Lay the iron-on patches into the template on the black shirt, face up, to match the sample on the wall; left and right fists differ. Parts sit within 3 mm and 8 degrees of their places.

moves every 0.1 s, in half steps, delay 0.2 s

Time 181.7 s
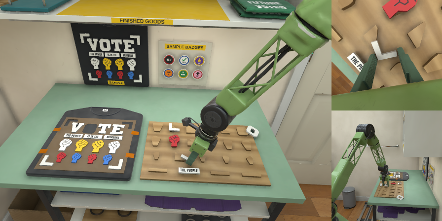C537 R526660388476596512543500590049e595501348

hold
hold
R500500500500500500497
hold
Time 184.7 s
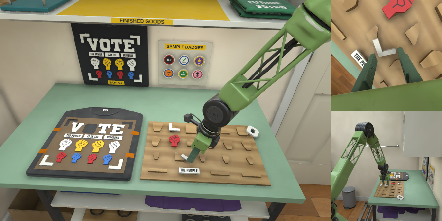C537 R526657387475596511543501590048e597500347

R497512501
R499506502
hold
hold
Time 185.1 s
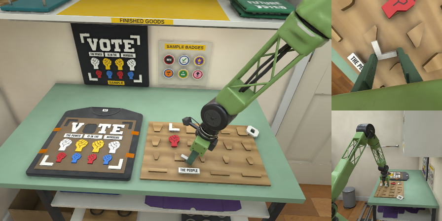C537 R526660388475596511543501590048e595501349

R500500500500500500494
hold
hold
hold
R500498500
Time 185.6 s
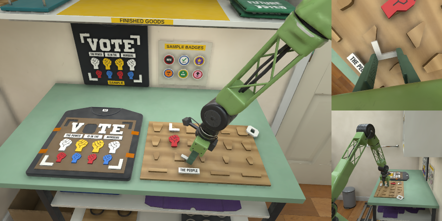C537 R526660388475596511543501590043e595502349

R500490500
R500482500
R500476500
R498474499
R495476503
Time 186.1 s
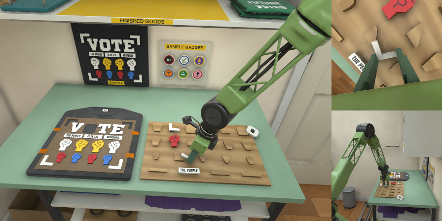C537 R526657388475596511543501590043e597500347

R492480506
R494490506
hold
hold
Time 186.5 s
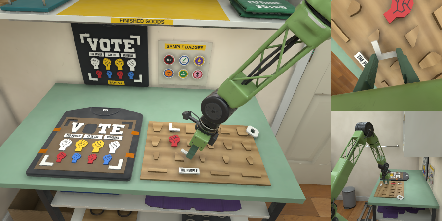C537 R525653388475596511543501590043e599498346

hold
R492494506503486497500
R481490513506472494500
R465488525507456490500
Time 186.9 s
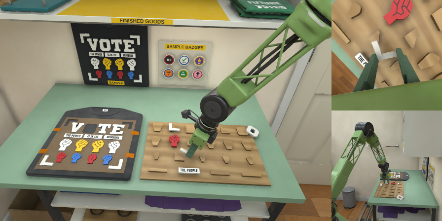C537 R524652389476596511540500592043e598498347

R449488535508446488500
R433490548509442486500
R422492555509440486500
R416496560508440488500
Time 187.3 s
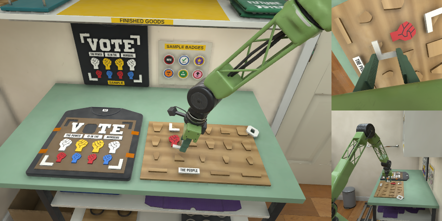C537 R514649396481598508504492600043e594503350

R418498560507440490500
R418500560507440490500
R416500560505440489500
R415502557503440490500
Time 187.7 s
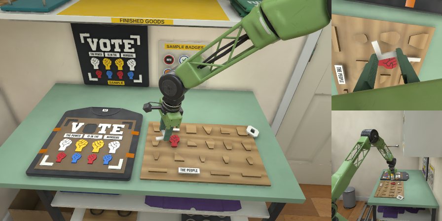C537 R496649409487599506459489591043e583516357

R416502560503440490500
R416506560503438490500
R419510559502438492500
R427518553502440492500
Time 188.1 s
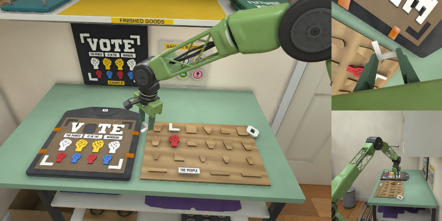C537 R480648420492600503427492567043e574529363

R438522545500440492500
R451526535500446494500
R467524525499454496500
R481514515499466497500
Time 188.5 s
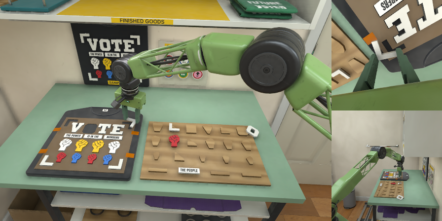C537 R465653431498600501403498524043e560557372

R487512508499476497500
hold
R498502499
hold
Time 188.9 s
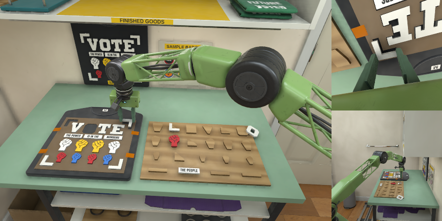C537 R462655434500600500400500506043e557565374

R500502500
hold
R500506500
R499510502
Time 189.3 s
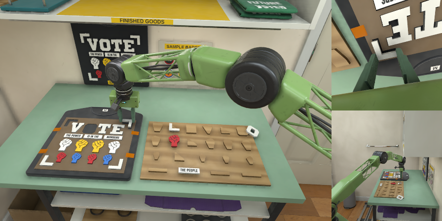C537 R462656434500600500400500506043e557566374

R499512502
R500510500
R500508500
R500506500
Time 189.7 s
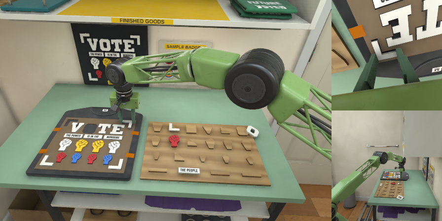C537 R461658434500600500400500506043e557567374

hold
hold
R500500500500500500505
hold
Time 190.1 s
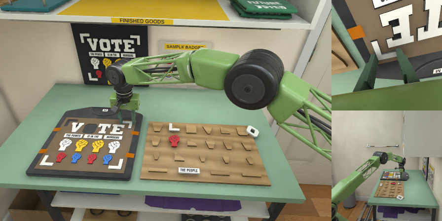C537 R461659434500600500400500506043e557567375

hold
hold
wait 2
R500490500
R501476498500502500500
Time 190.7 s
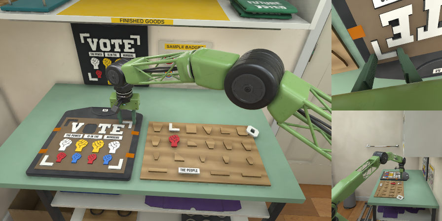C537 R461658434500600500400500506047e557567375

R509466499499514502500
R520466498499530502507
R539468497499548504500
R556472494501562504500
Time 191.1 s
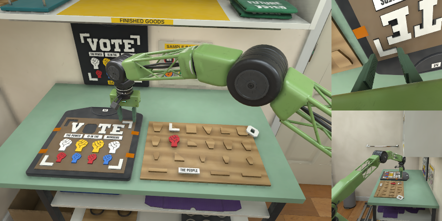C537 R463653433499600500401499517051e559561374

R576480497498568506500
R588490494496568505500
R595494492496566505500
R595496490496566505500
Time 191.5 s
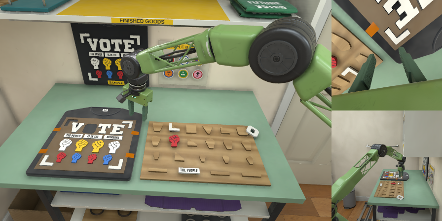C537 R479649432495600500420496560055e570542373

R597498492496566505500
R594500494494568505500
R595498492492568504500
R595500492492566504500
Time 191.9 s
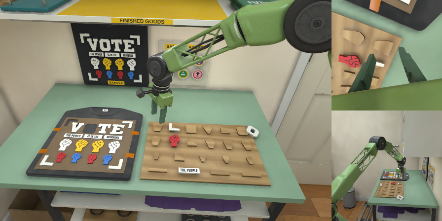C537 R499648431491600501459495591055e584525371

R595498492492566504500
R594500494492566504500
R594500494490566505500
R595498492490566505500
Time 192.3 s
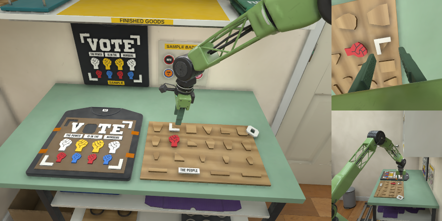C537 R519648429487599501508500600055e596513371

R597498492490566505500
R595498492490566505500
R595500492488566505500
R595500492488566505500
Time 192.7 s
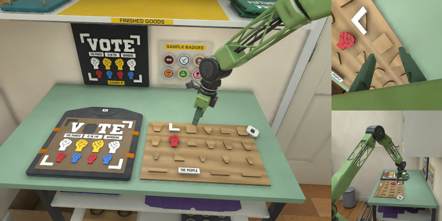C537 R540648427483598501555509583055e609503370

R595500492486566504500
R595500492486564504500
R594500494486564506500
R597500492486564506500
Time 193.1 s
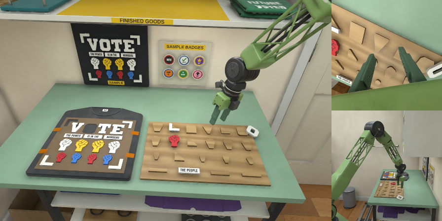C537 R560648426479598501587518546055e621496371

R595504492484564505500
R593508491484564505500
R583516495484566503500
R571520495484564503500
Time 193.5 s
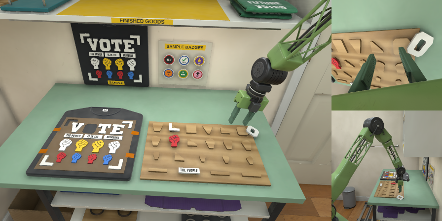C537 R578649424476597501597524505055e631492371

R554526496484558505500
R541524496486550504500
R524518497489536503500
R511512499493522502500
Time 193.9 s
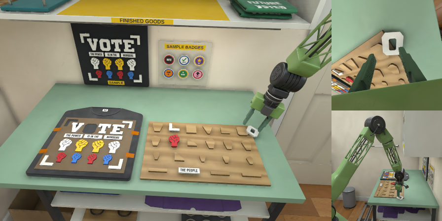C537 R593654423472596501586525455055e639491375

R504506499497510501500
R503500499500504500500
hold
hold
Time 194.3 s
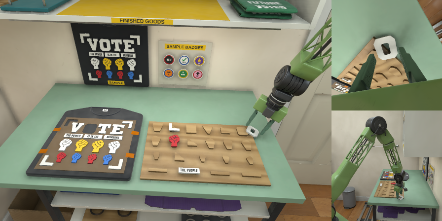C537 R594655423471596502580525445055e640492377

R496508499
R496516501
R496520501
R496516501
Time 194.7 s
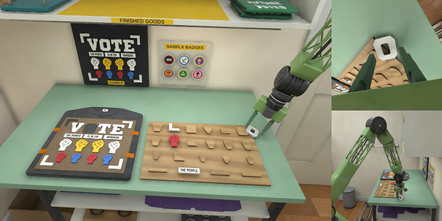C537 R594657423471596502580525445055e639493378

R496512501
R496510501
hold
hold
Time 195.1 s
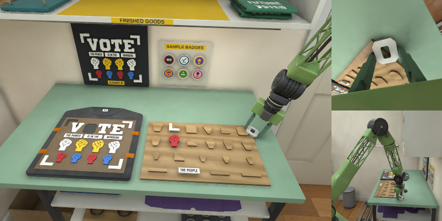C537 R593659423471596502580525445055e638494379

hold
R500500500500500500494
hold
hold
hold
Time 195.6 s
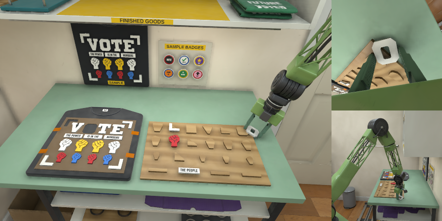C537 R593660423472596502580525445050e637495380

R500498500
R500488500
R500478500
R502468501
R500466500
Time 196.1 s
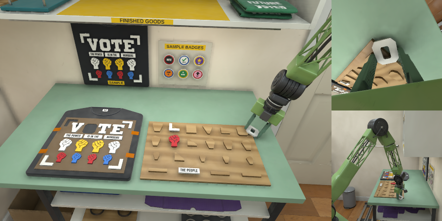C537 R593658423471596502580525445049e638493378

R494468498
R490474499
R491486501
hold
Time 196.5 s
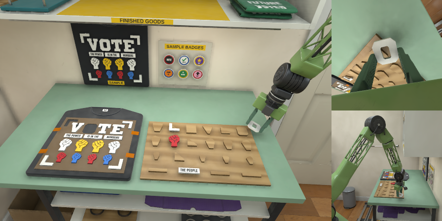C537 R593652423471596502580525445049e640490374

hold
hold
R490498499501496498500
R477496499501494496500
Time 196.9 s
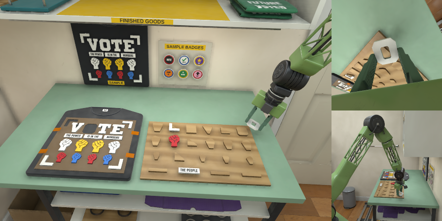C537 R592650423472596502580525445049e640489373

R458494500501492496500
R440494498502490494500
R417496497504488493500
R404496497504488493500
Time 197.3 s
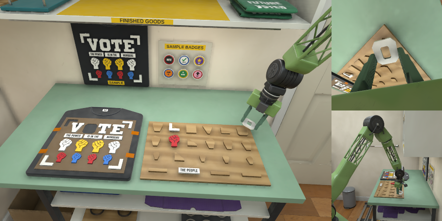C537 R585649423474596501583523449049e637490372

R398498498502488494500
R398498499502488494500
R398500499502488494500
R398500498502488494500
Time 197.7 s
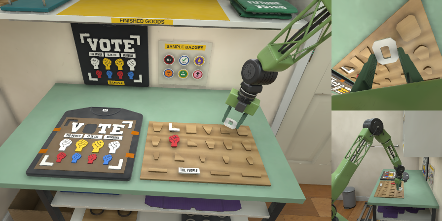C537 R562648422480598501589519459049e622495369

R396500497502488494500
R396500497502488494500
R398500498502488494500
R398500498502488494500
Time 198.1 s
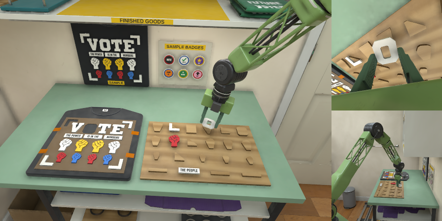C537 R540648422485599500593515467049e608502368

R398502498502488494500
R398500498502488494500
R398500499502488494500
R398502498502488494500
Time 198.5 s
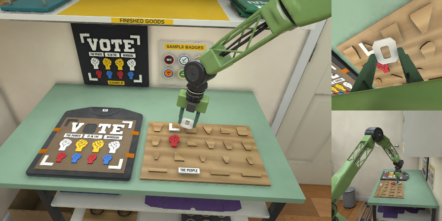C537 R518648421490599500596510476049e595511366

R398504498502488494500
R400506498502488494500
R410508499500488494500
R423512499499488496500
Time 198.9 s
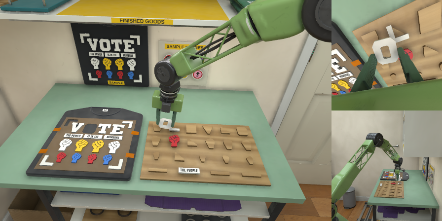C537 R496649421495600500599505485049e581524366

R442512499501490496500
R459510498501492496500
R475508499501494496500
R487506502501496498500
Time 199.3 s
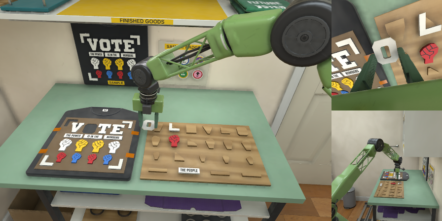C537 R483651420499600500600501492049e571535366

R494502500
hold
hold
hold
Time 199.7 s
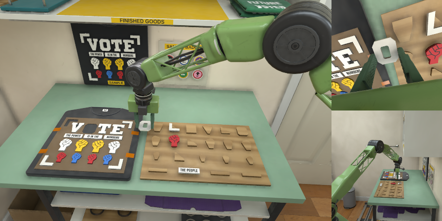C537 R481652421500600500600500494049e569537366

B501501500
B506505500
B516511500
B527519500
B537527500
B545532501
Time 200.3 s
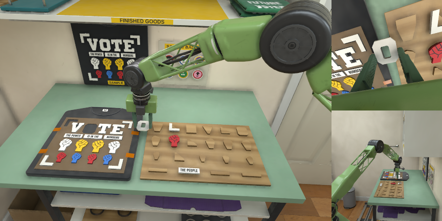C537 R476652421500600500600500494049e562537366

B550535501
B551536501
B550536500
B547533500
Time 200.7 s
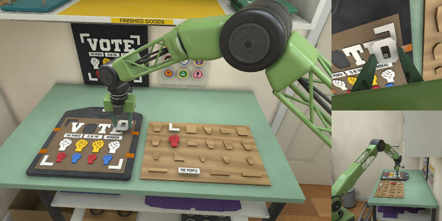C537 R452652421500600500600500494049e537537367

B541528500
B532523501
B521516501
B510507500
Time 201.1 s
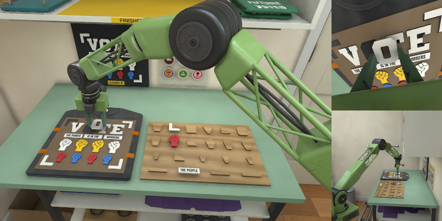C537 R428652423500600500600500494049e515537368

hold
hold
hold
hold
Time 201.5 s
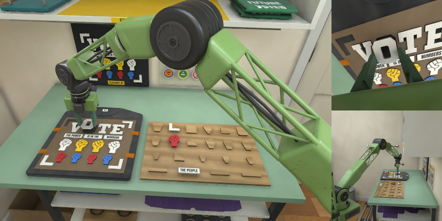C537 R424652423500600500600500494049e512537368

hold
R500506500
R500512500
R498516499
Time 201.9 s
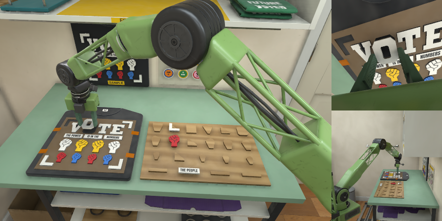C537 R424652423500600500600500494049e512537368

R498514499
R500510500
R500506500500498500500
hold
